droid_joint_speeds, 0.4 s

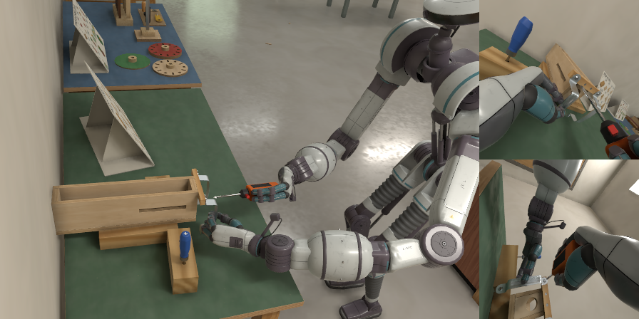R joints 37 4 -39 99 -24 -4 -25, 741 201 962, 99 13 -8, -7 85 52, 36, tips 13 31 152, 30 85 154, 6 90 154. L joints 59 43 -45 73 133 -27 -4, 864 223 893, 13 -95 -29, -99 -13 -2, 2, tips 21 -45 153, 31 -67 155, 5 -68 154. Torso joints 488. Base. Camera 1146 1197 1888, -26 -76 -60, -97 23 13

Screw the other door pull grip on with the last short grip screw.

[0.01, 0.01, 0.00, 0.00, 0.01, 0.00, 0.01, 0.83, -0.004, 0.000, 0.000, 0.000, 0.000, 0.000, 0.000, 0.000, 0.000, 0.00, 0.00, 0.00, 0.00, 0.00, 0.00, 0.00, 1.00, 0.000, 0.000, 0.000, 0.000, 0.000, 0.000, 0.000, 0.000, 0.000, 0.000, 0.000, 0.000, 0.000]
